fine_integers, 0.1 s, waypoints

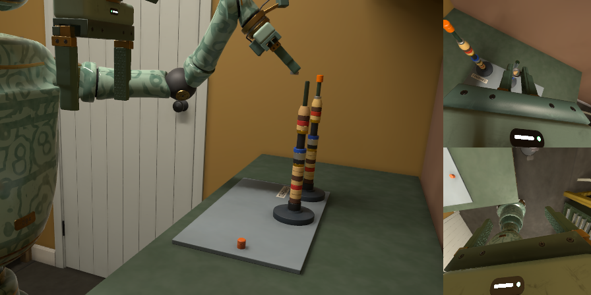R 461 -192 360, 0 0 -100, 0 -100 0, 110. L 657 340 397, 72 13 -68, 17 -98 0, 18. Base. Camera 764 -660 428, -26 94 -24, 96 28 6
46144,-19168,35987,31414,8,-14,11000,65689,34038,39660,-28112,-2446,-12166,1821,0,0,0

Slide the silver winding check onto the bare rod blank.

46198,-19152,35979,31415,7,-10,11000,67896,34398,39292,-28111,-2454,-12178,911,-8,-8,1
